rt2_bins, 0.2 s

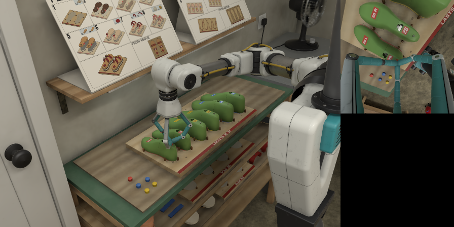R 492 -49 79, 0 0 -100, -100 0 0, 0, tips 0 -5 168, 6 3 168, -6 4 168. Base. Camera -148 606 785, 59 -61 -53, -74 -67 -5

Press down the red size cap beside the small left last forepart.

0 128 128 125 128 128 128 255 128 129 127 127 128 127 129 128 127 128 128 128
